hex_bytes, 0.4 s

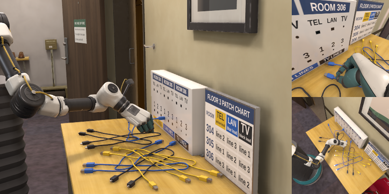R 8 434 1528, 37 84 39, 73 -1 -68, 0, tips 15 39 124, 18 51 125, 6 44 69, -10 41 61, -22 40 55. Base. Camera 496, 0 19 98, 100 2 0

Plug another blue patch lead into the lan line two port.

7B981384A800800800FFF800800800800800800800800800800800800800800800800800800
